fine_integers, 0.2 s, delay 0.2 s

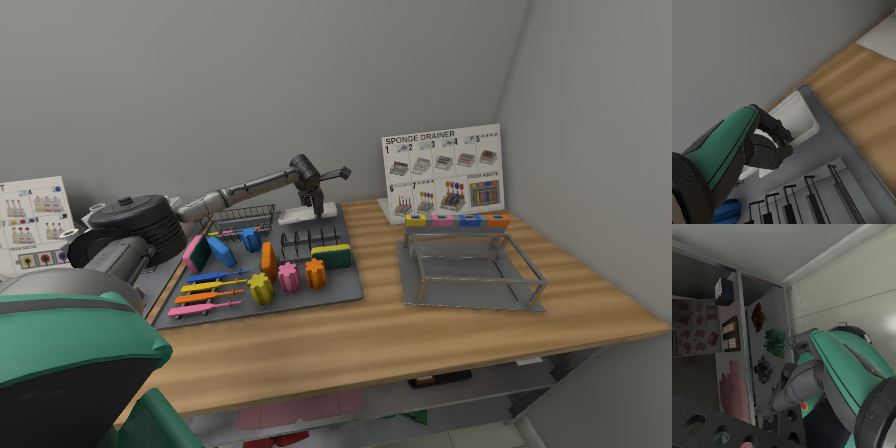R 73 -222 583, 55 83 -9, 57 -45 -69, 96, tips 15 -12 123, 21 106 124, 4 106 125, -13 107 122, -28 104 102. L 630 454 881, 0 0 -100, -78 -62 0, 0, tips 16 -42 123, 24 -53 126, 6 -53 125, -10 -41 57, -22 -40 52. Base. Head 32 28. Camera 147 49 1282, 67 47 -58, 52 -85 -8
7268,-22217,58280,-17562,-1971,-10362,9600,1496,-1209,12305,2110,10570,12422,396,10637,12531,-1254,10674,12161,-2816,10439,10221,63029,45380,88134,28290,-13636,-41,0,1563,-4183,12320,2401,-5274,12561,629,-5319,12517,-968,-4125,5726,-2153,-4047,5205,0,0,0,5595,4881

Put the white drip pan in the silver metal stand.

7260,-22224,58278,-17560,-1971,-10364,9600,1492,-1200,12307,2112,10562,12425,393,10631,12533,-1256,10666,12164,-2816,10434,10224,63052,45391,92023,28299,-13720,-11,0,2124,-7968,9937,1762,-2983,11357,436,-3299,11205,-1068,-4231,5610,-2134,-4093,5151,2,8,-3,5573,4881
